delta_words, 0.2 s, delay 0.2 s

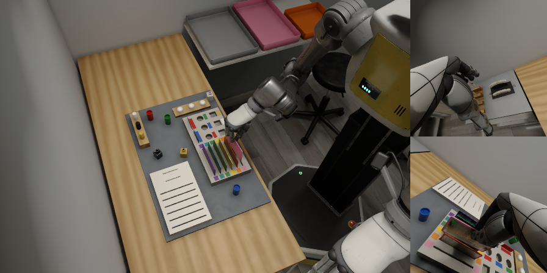R 113 989 671, -9 99 -5, -92 -10 -38, 0, tips 17 42 134, 18 56 136, 7 48 68, -11 46 60. L 236 599 140, 0 100 0, 81 0 59, 104, tips 9 10 133, 25 -112 135, 7 -113 135, -11 -113 131. Base. Camera 1156, 0 82 57, 100 0 0

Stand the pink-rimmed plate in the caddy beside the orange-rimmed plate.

R right 17 down 19 away 16 tipaway 1 cw 4 tipright 1t501511496i502490496m500500500 L left 1 down 1 near 1 B500500500
